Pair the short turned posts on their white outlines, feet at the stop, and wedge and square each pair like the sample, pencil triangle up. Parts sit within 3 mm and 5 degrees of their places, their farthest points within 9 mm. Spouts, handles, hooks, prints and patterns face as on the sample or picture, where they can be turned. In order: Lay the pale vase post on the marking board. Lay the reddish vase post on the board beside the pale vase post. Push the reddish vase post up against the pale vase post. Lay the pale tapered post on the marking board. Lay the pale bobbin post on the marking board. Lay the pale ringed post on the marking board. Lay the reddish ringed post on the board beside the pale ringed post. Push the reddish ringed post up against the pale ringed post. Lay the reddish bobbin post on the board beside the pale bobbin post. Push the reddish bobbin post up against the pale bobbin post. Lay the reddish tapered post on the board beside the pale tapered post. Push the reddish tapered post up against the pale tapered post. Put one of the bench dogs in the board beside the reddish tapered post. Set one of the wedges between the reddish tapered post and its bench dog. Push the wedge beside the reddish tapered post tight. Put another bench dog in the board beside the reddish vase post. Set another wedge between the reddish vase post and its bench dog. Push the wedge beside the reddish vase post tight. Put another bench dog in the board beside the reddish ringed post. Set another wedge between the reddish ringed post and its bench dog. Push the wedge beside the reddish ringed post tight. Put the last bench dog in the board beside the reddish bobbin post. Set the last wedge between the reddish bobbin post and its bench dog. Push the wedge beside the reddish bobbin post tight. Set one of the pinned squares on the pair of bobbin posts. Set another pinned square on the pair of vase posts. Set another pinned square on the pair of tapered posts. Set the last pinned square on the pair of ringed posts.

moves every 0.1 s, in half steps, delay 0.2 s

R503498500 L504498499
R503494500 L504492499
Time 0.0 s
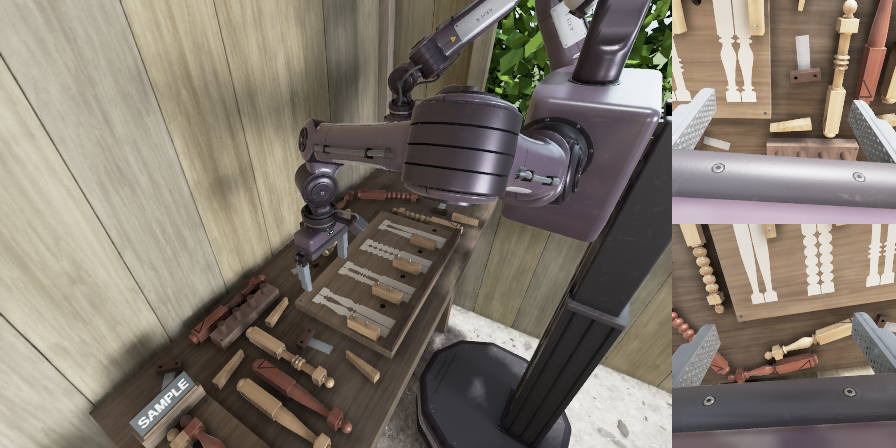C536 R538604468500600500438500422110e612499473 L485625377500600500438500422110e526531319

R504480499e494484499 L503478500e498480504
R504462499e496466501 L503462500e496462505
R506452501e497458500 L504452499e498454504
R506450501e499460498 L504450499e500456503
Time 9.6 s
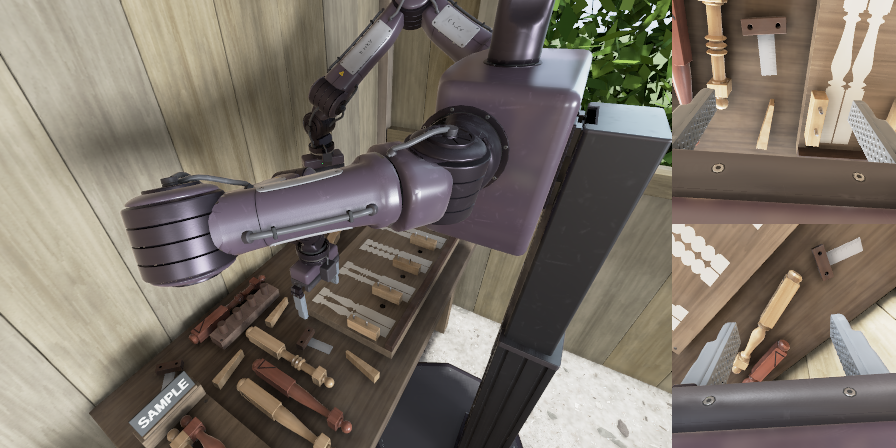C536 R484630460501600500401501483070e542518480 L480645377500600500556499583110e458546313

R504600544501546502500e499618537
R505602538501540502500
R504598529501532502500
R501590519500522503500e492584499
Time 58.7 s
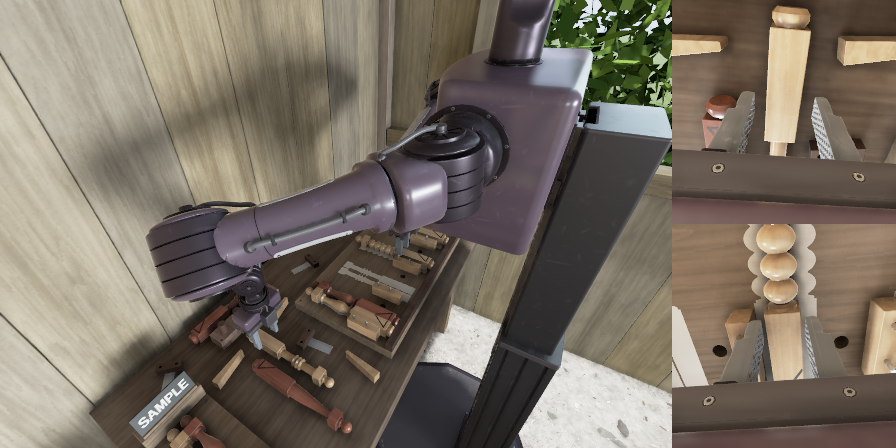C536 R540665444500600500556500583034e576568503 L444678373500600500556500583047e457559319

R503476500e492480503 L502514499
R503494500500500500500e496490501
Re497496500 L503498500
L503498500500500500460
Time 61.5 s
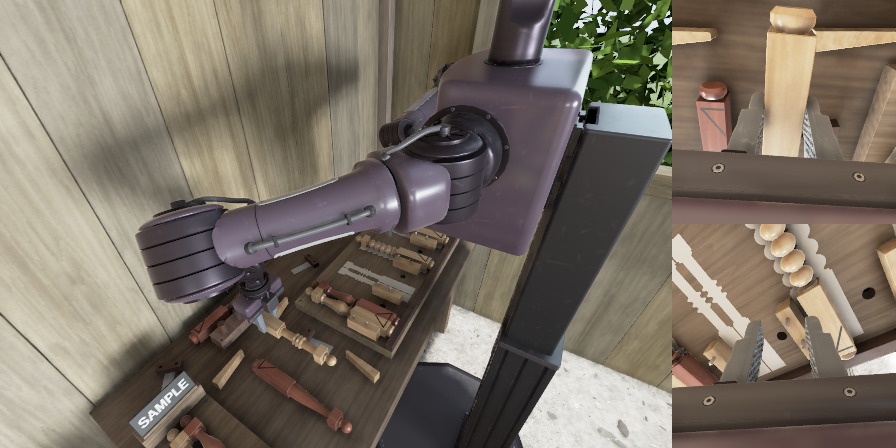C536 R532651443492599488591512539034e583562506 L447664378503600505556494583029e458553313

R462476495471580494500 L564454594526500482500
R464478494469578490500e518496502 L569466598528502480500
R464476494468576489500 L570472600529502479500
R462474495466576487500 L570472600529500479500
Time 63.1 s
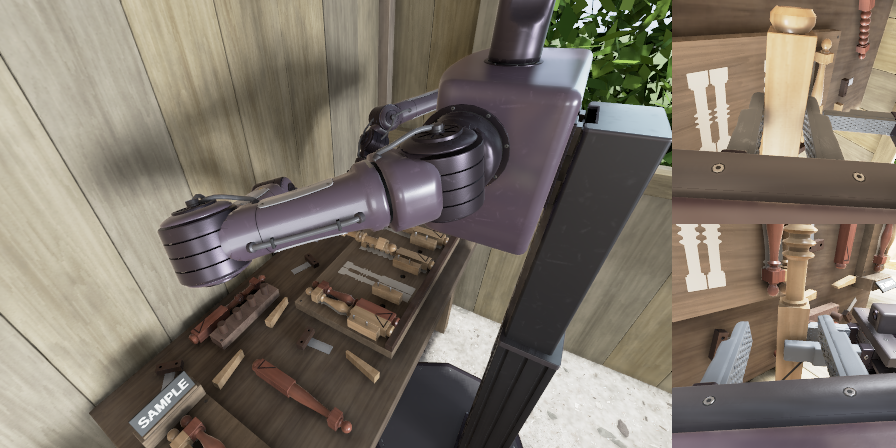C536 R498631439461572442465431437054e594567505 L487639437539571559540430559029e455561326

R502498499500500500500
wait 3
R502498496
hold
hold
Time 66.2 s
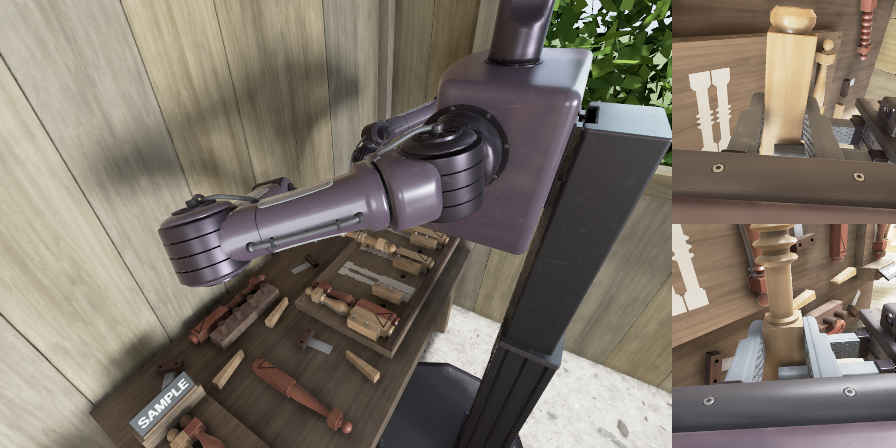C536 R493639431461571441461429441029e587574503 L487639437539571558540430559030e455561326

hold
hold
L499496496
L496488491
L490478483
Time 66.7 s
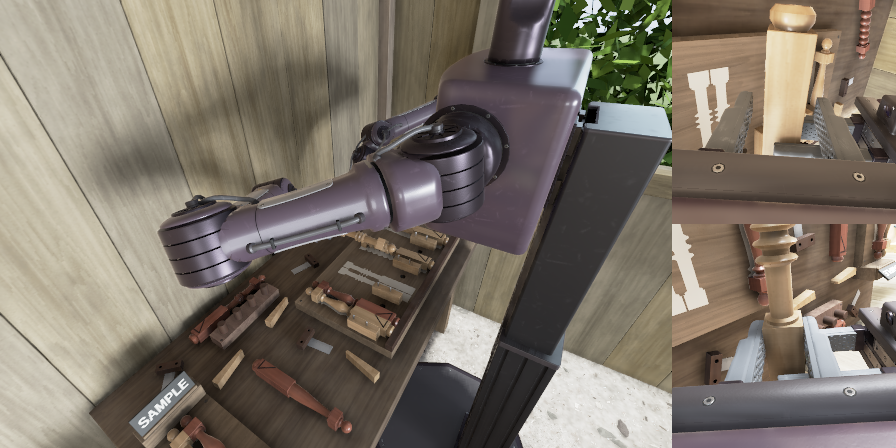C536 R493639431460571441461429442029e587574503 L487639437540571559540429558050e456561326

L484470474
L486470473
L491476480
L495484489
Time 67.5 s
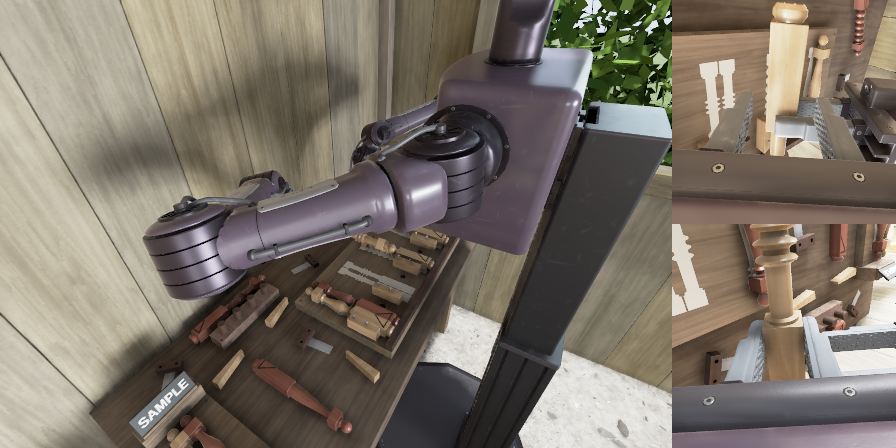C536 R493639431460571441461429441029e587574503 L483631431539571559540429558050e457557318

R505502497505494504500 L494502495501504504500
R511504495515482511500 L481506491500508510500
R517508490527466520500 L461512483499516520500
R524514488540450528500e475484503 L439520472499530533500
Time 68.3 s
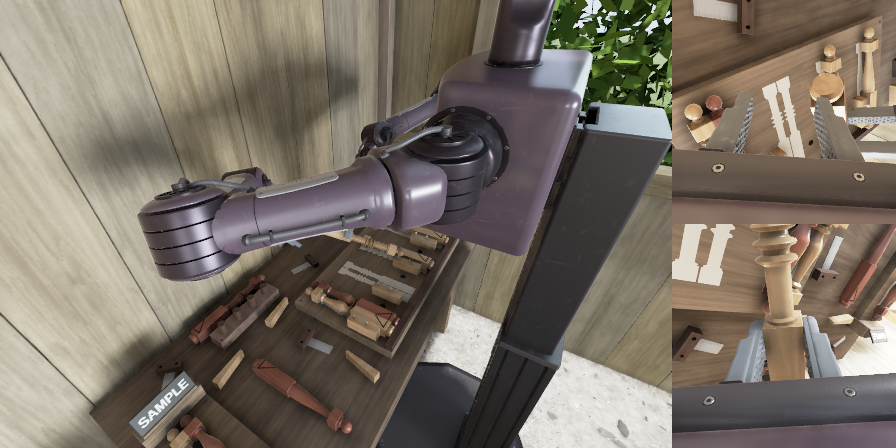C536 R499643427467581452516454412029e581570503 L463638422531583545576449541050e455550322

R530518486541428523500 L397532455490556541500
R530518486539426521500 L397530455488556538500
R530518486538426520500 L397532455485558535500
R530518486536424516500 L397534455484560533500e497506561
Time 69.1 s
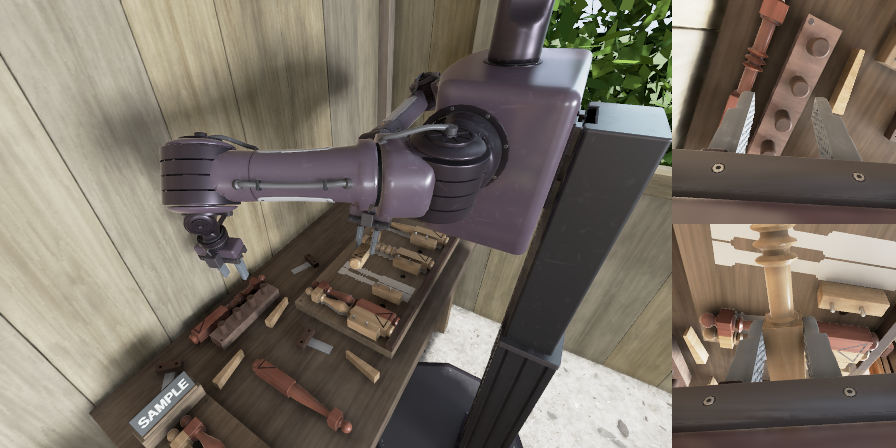C536 R511652422484596476597511479029e561565499 L417655403507599509593497463047e454548345

R530524486527420503500e436486464 L462574480490528510500
R530524486524418500500e435484460 L484556492
R528528488523418498500 L498534497500504503500
R530536486521420495500
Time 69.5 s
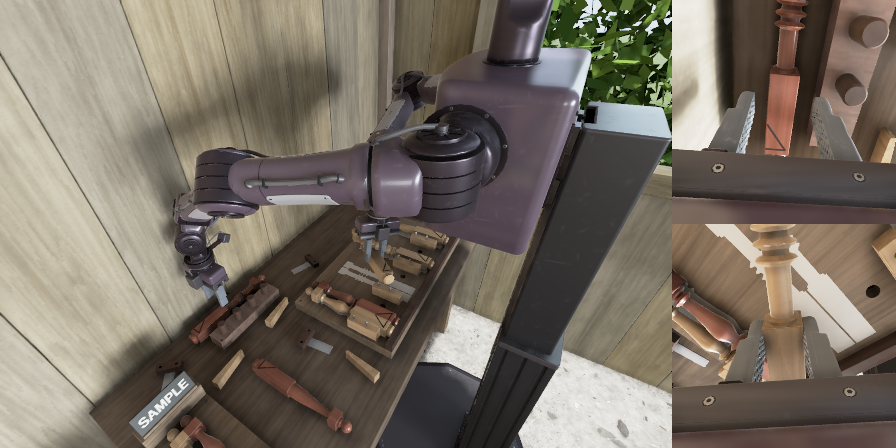C536 R517658419493599489590511543029e547562491 L406670398501600501583500445047e456558357

R525538490518434495500
R515534494509458496500
R509524499503480498500
R506510501 L506498501
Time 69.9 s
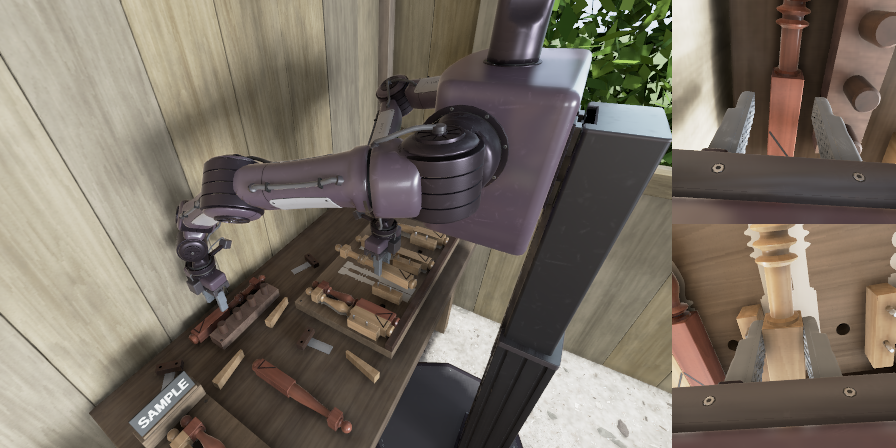C536 R521666417499600500559501581029e537564481 L406672398500600501583501444047e457560357

hold
R504498499500500500500
hold
R502500499
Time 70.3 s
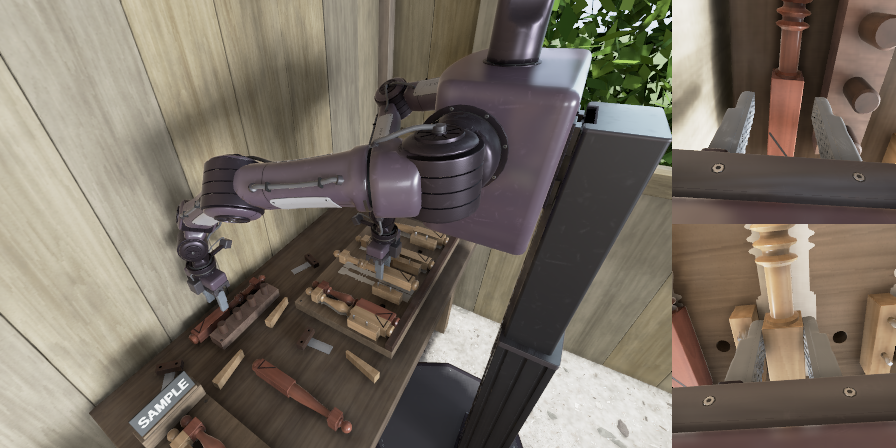C536 R522667417500600500556500583029e537565481 L406672398500600501583501444047e457560357

hold
R503498500
L507496500
hold
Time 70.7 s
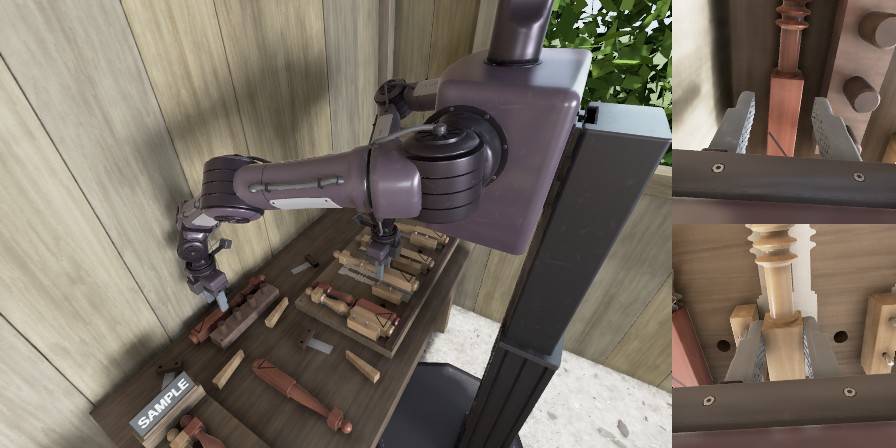C536 R522668417500600500556500583029e536565480 L406672398500600501583501444047e457560357

hold
hold
R502508503
R502518506
R501524504
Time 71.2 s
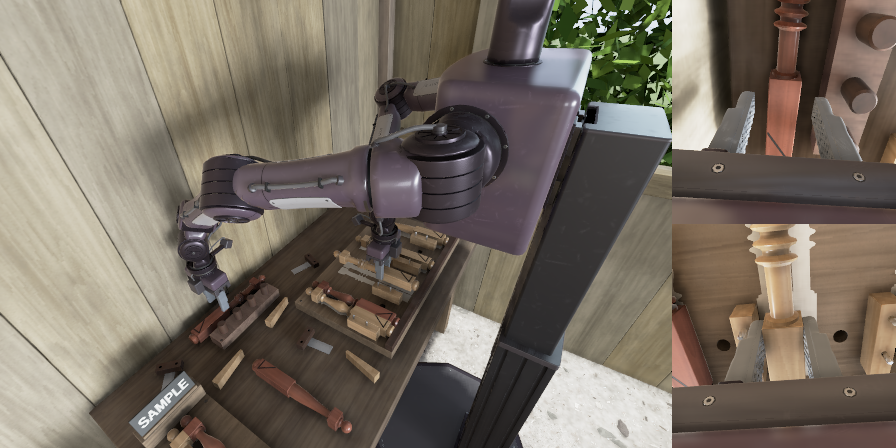C536 R522668417500600500556500583029e537565480 L407672398500600501583501444047e456559357

R501526502
R502526499
R503522500500500500510
R503510500500500500505
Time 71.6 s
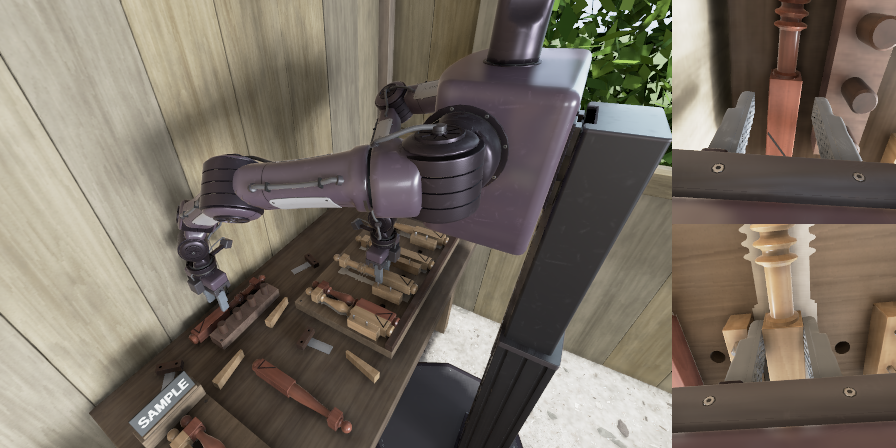C536 R521673417500600500556500583029e537569480 L407672398500600501583501444047e456559357

hold
hold
R502500499
hold
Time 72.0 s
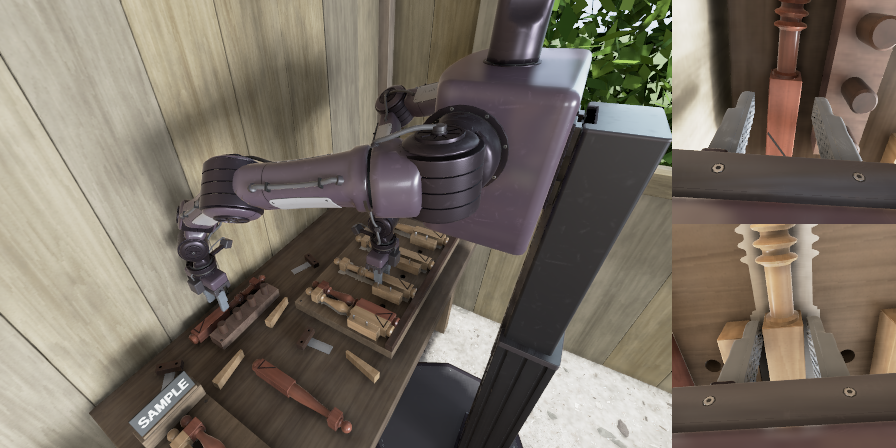C536 R522676418500600500556500583038e537569479 L407672398500600501583501444047e456559357

hold
R503498500
hold
hold
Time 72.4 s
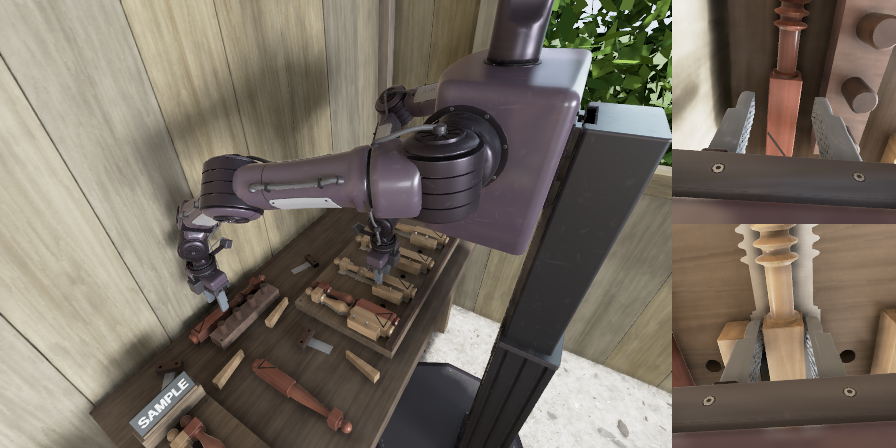C536 R521676417500600500556500583034e537570479 L407672398500600501583501444047e456559357

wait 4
R504500502
hold
R503498500
hold
R503496500 L503500498
R503482500 L504510499498500501500
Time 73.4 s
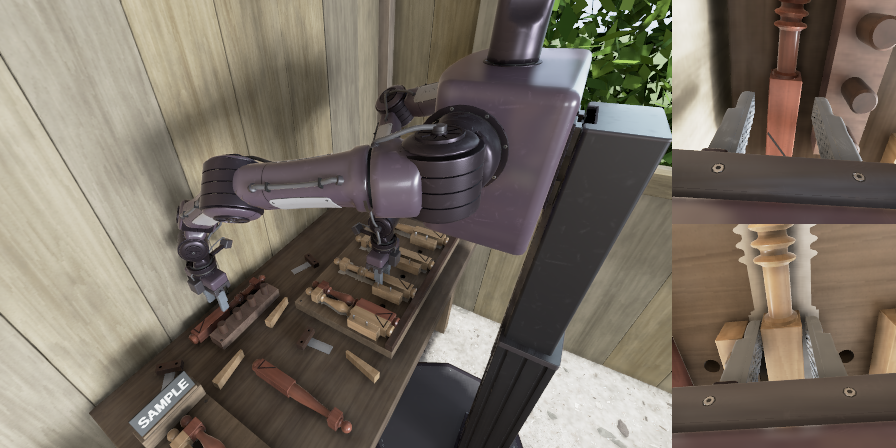C536 R522676418500600500556500583034e537569480 L407672398500600501583501444047e456559357

R503460500e496474505 L504522499
R505430507500504500500e500454517 L506534501
R505406518500510500500e513442532 L504538499
R508406546500526500500e539442551 L504532499499500498500
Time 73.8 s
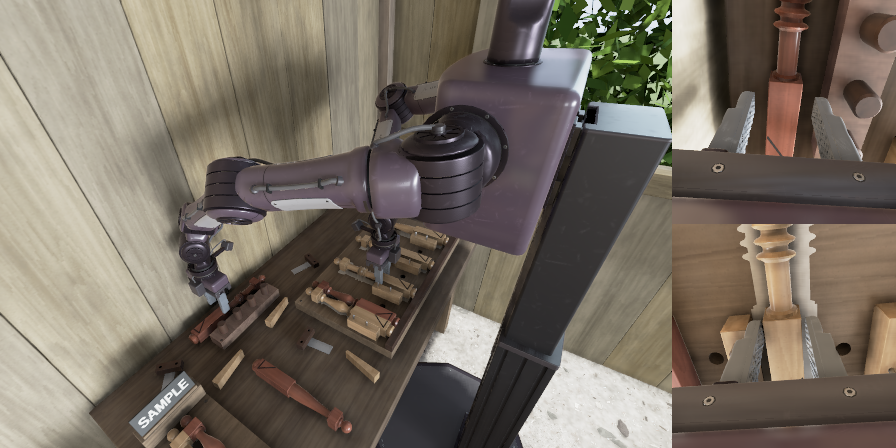C536 R522669418500600500557500582034e537564482 L406676398500600500583500444047e458564360

R511422575500544500513e565448564 L504524499500498500460
R516452599500560500500e590464571 L506512501501500502460
R516482613500570500500e604478568 L504502499500500500460
R517508611500568500500 L504496499
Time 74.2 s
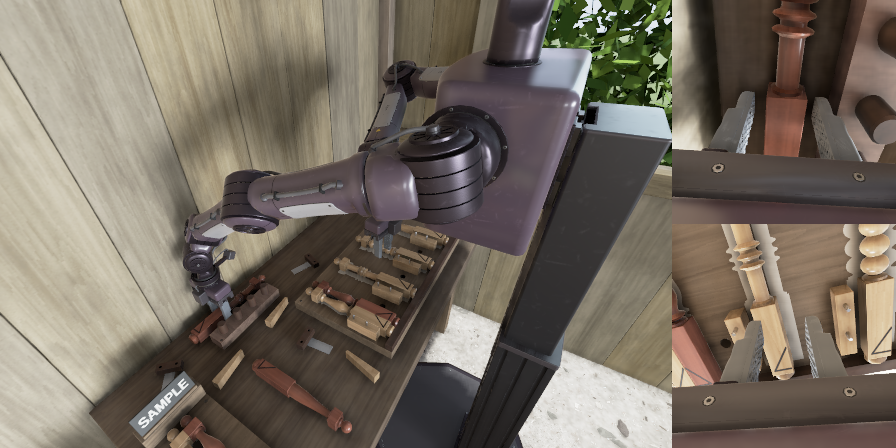C536 R523651430499600500575500566034e551553495 L407683398500600500583500444047e461570363

R514526596500558500500
R509534562500536500500 L503496498500500500465
R505534528502516499500
R503520508502506499500
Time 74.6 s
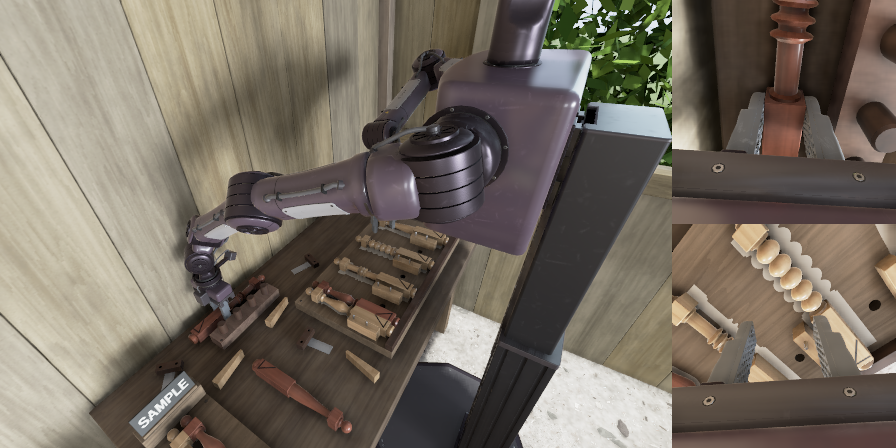C536 R526654453499600500597501524047e570553504 L407683399500600500583499444029e461571364

hold
hold
R502498499
L505496497
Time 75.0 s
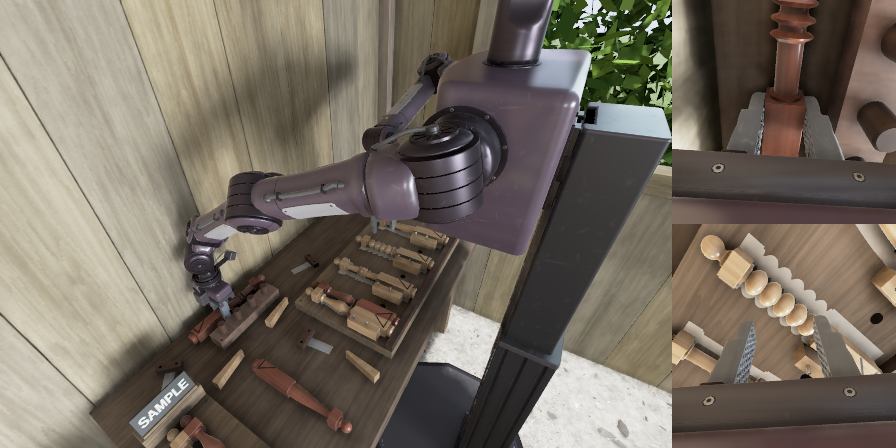C536 R526657455500600500598500520047e570555504 L406683399501600500583499444029e461571364

hold
hold
hold
hold
hold
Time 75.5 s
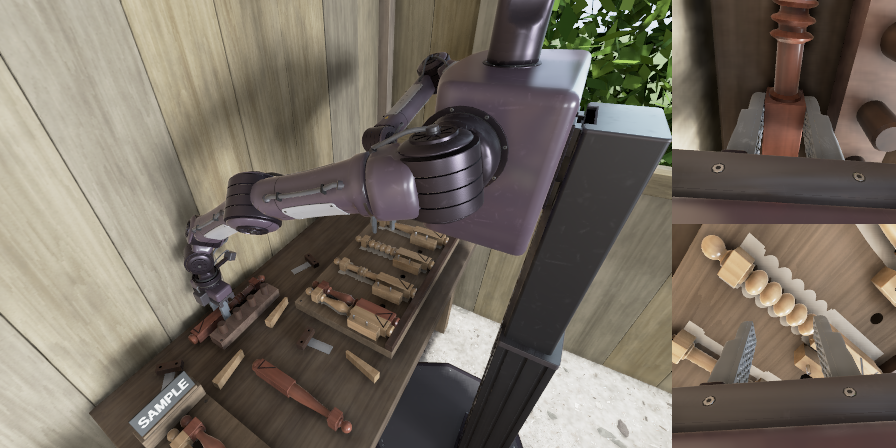C536 R526657455500600500598500520047e570555504 L407683399501600500583499444029e461570364

R500498497 L505496497
hold
L505496497
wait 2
R504496512500508500500 L505478497
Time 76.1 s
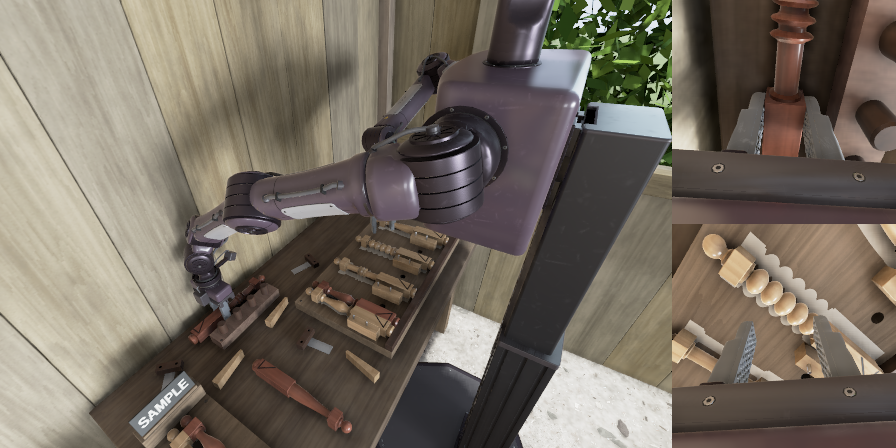C536 R526657454500600500598500520047e569555504 L407683398501600500583499444029e461570363

R505492528500518500500 L508456497
R509490555501534502500 L520426501500494500500
R514492578501548502500 L541406506500486500500
R516494596498558501500e570488512 L568410513500476500500e481444442
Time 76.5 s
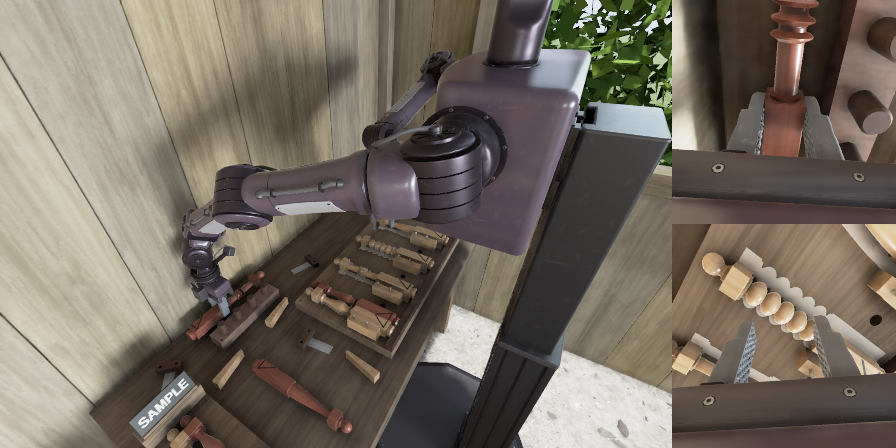C536 R527656461500600500600500505047e576554505 L408674399500600500584500446029e457561357

R516496606498566501500e566486507 L594432519500468500500
R515498612500568500500 L609460523500462500500
R514500610500566500500 L619484526500456500500
R514500610500566500500 L622498527499456498500
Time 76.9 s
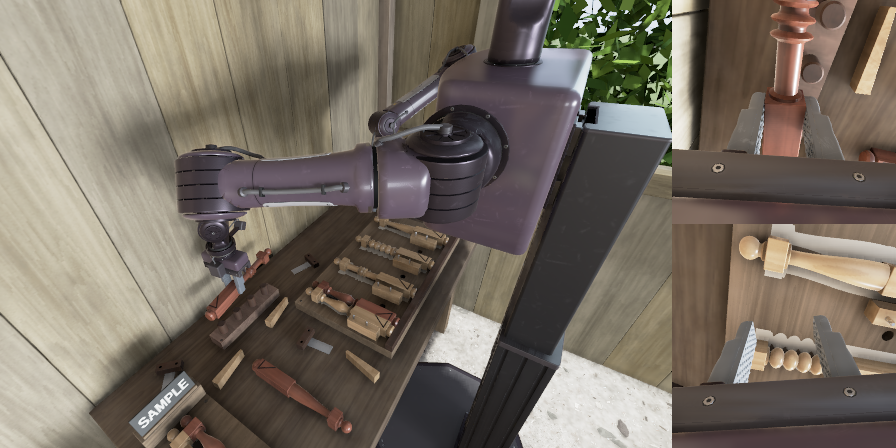C536 R530655484499600500591500458047e592551507 L427659403499600500594501467029e454551344

R514500610500568500500 L619500526499456498500
R513498608502566499500 L621500525500456500500
R514498607502566499500 L622500527500456500500
R514500607500566500500 L621500525502454499500e506518540
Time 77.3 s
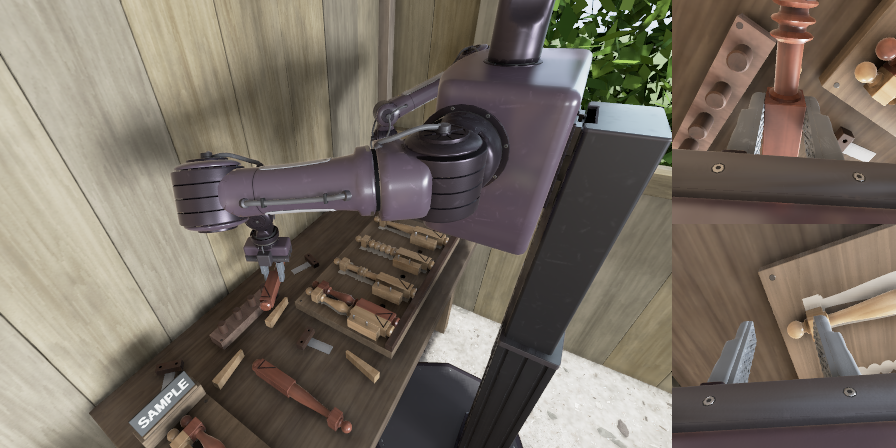C536 R532656506500600500563500422047e598552507 L450659408499600499600501496029e454554343

R514504607500566500500 L619500524502454499500e508516546
R512516604501564502500 L619500524500456500500
R511530600503562500500e452514502 L621500525500456500500
R510548581502550499500e443526499 L621500525500454500500e522526570
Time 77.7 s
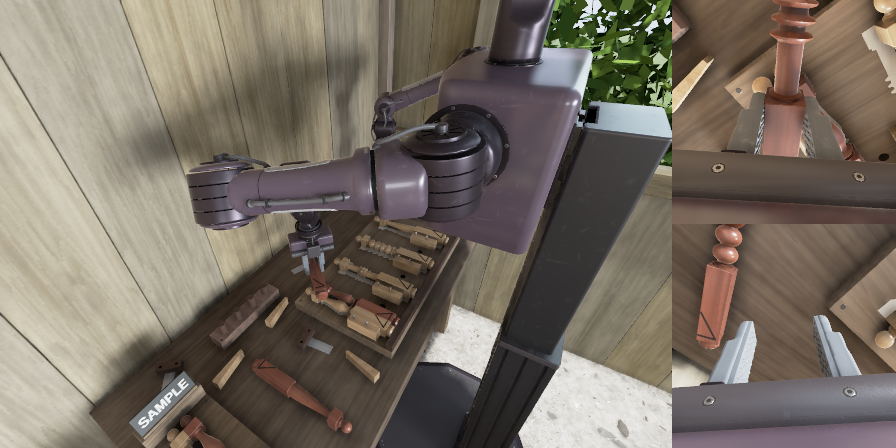C536 R536658533499600499510499401047e597554507 L480659415500600500594501534029e456559353

R506558557502536499500 L619500526502454499500e529510582
R505554528500520500500 L619500524500456500500e536504590
R501536509 L618502525500456500500e548500596
R502518499503500500500 L611516519500458500500e555516586
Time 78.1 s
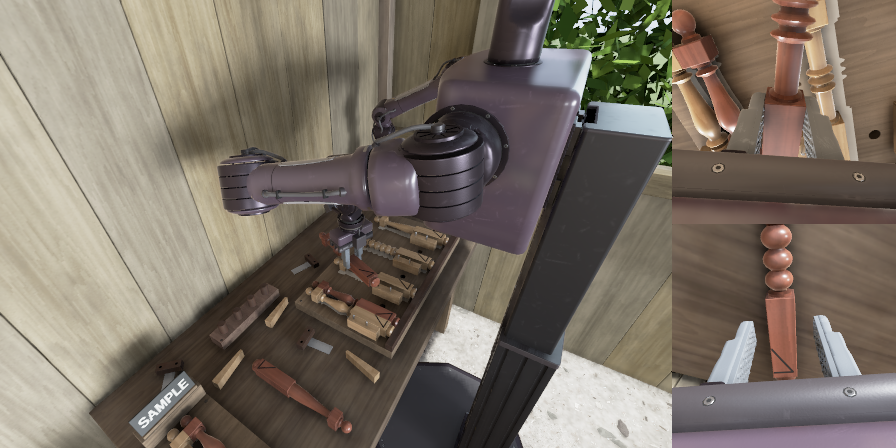C536 R537669547500600499481499402047e586560506 L507660422500600500577501564029e462563371

R502504496503500500500 L599528519503462500500e556536566
L564534511502476499500
L530532504502488499500
L509518499
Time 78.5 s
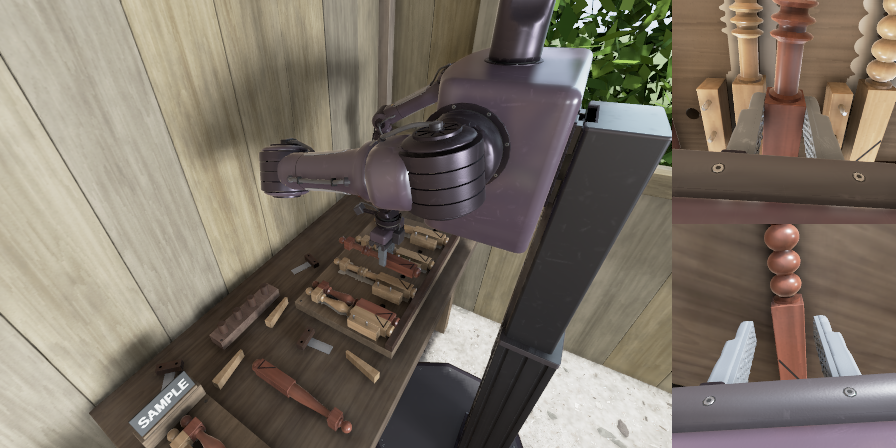C536 R538672548499600500481500402047e585561506 L528665426499600500558501581029e473569386

hold
hold
hold
hold
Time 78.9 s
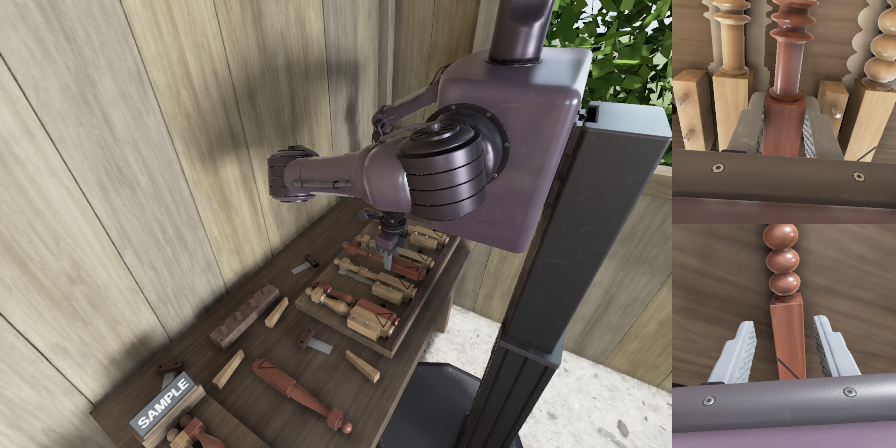C536 R537672548499600500481500402047e585561506 L529668426500600500556500583029e474570386

hold
R501496494 L498500497
L496502498
R499496496
hold
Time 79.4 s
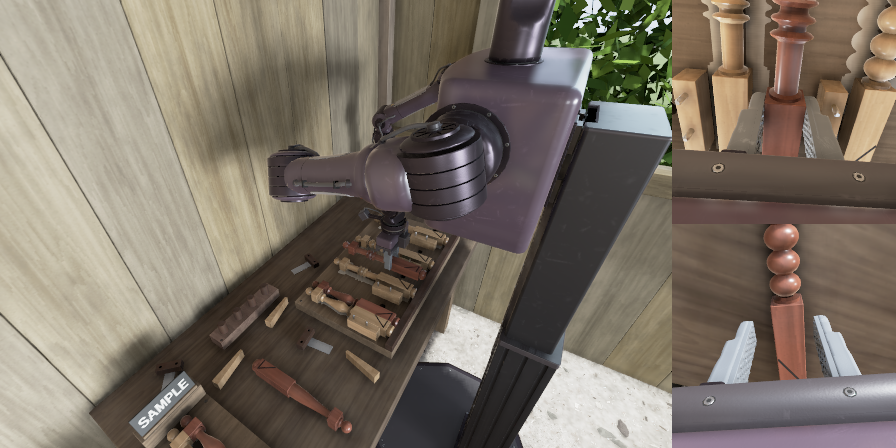C536 R537672547499600500481500402047e586561506 L528668426500600500556500583029e474570386

L500498497
hold
L499502496
L497510495498498501500
L497518495
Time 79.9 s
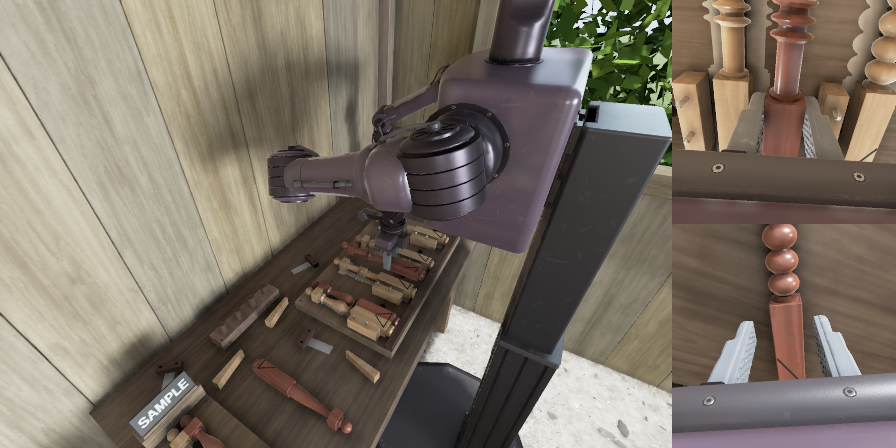C536 R537672547499600500481500402047e585561506 L528669426500600500556500583029e474571385

L500524497
L500524497
L500522497
L500518497502500499510
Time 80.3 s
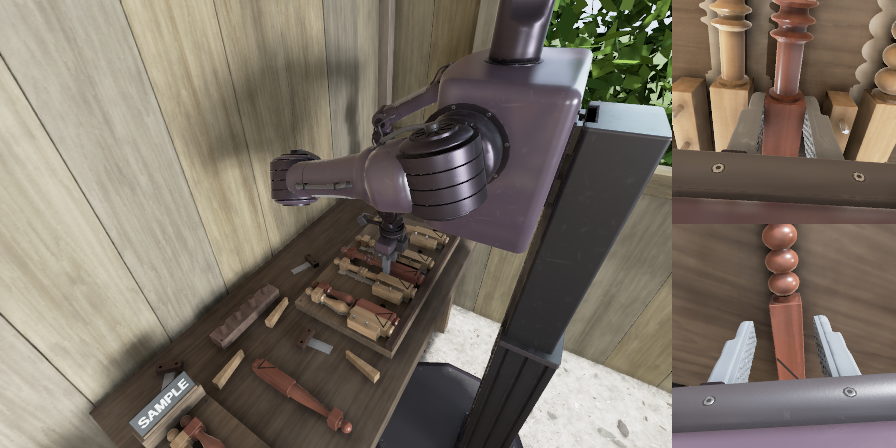C536 R537672547499600500481500402047e585561506 L528674426499600499556501583029e475573386

L500508497502500499505
hold
hold
hold
